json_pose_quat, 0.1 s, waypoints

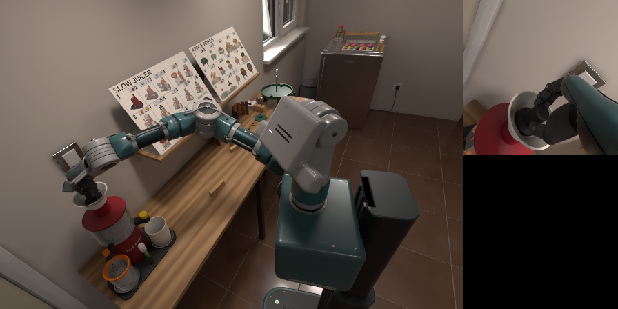R 720 -10 1145, 22 -3 -98, 97 -8 22, 26, tips 15 28 125, 23 68 125, 6 69 125, -10 43 55, -22 42 51. Base. Camera 89 354 1661, 26 -73 -63, -96 -24 -12
{"arm": {"position": [0.720, -0.010, 1.145], "rotation": [0.087, 0.731, 0.673, 0.069], "gripper": 0.026, "thumb": [0.015, 0.028, 0.125], "index": [0.023, 0.068, 0.125], "middle": [0.006, 0.069, 0.125], "ring": [-0.010, 0.043, 0.055], "little": [-0.022, 0.042, 0.051]}, "base": [0.000, 0.000, 0.000]}

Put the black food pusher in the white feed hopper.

{"arm": {"gripper": 0.027, "thumb": [0.015, 0.027, 0.125], "index": [0.023, 0.069, 0.125], "middle": [0.006, 0.070, 0.125], "ring": [-0.010, 0.044, 0.055]}}
